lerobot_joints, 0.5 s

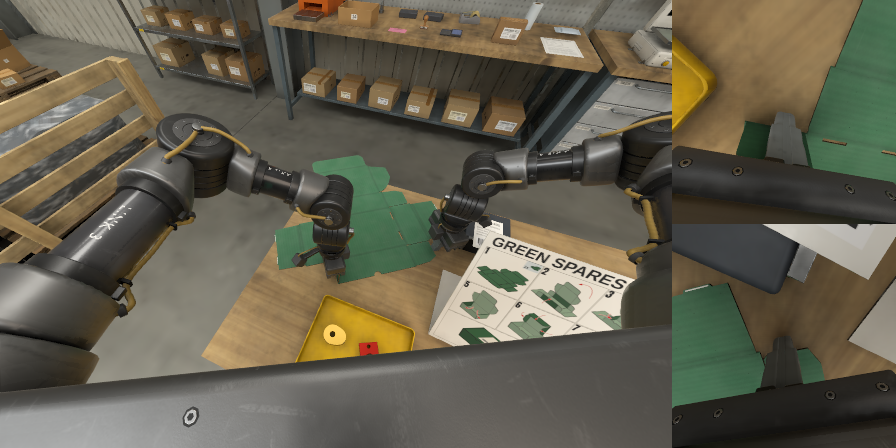R joints 89 45 -122 108 -60 -11 52, 448 -342 12, 0 -2 -100, -99 -15 0, 0. L joints 85 -7 -115 96 -67 -7 111, 401 -17 12, 0 2 -100, 99 14 0, 0. Torso joints 795. Base. Head -5 55. Camera 120 -6 640, 57 -5 -82, -9 -100 0
{"right_j1.pos": 89.4, "right_j2.pos": 45.4, "right_j3.pos": -122.4, "right_j4.pos": 108.4, "right_j5.pos": -59.7, "right_j6.pos": -10.9, "right_j7.pos": 52.0, "right_grip.pos": 0, "left_j1.pos": 85.2, "left_j2.pos": -7.2, "left_j3.pos": -115.4, "left_j4.pos": 95.9, "left_j5.pos": -67.0, "left_j6.pos": -6.8, "left_j7.pos": 111.1, "left_grip.pos": 0, "t1.pos": 794.5, "forward.pos": 0.0, "left.pos": 0.0, "turn_left.pos": 0.0, "pan.pos": -5.1, "tilt.pos": 55.0}

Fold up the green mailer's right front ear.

{"right_j1.pos": 89.8, "right_j2.pos": 44.6, "right_j3.pos": -121.8, "right_j4.pos": 109.3, "right_j5.pos": -60.4, "right_j6.pos": -10.7, "right_j7.pos": 53.6, "right_grip.pos": 0, "left_j1.pos": 84.9, "left_j2.pos": -8.4, "left_j3.pos": -115.2, "left_j4.pos": 94.0, "left_j5.pos": -66.9, "left_j6.pos": -6.4, "left_j7.pos": 110.6, "left_grip.pos": 0, "t1.pos": 794.0, "forward.pos": 0.1, "left.pos": 0.0, "turn_left.pos": 0.0, "pan.pos": -5.0, "tilt.pos": 55.0}
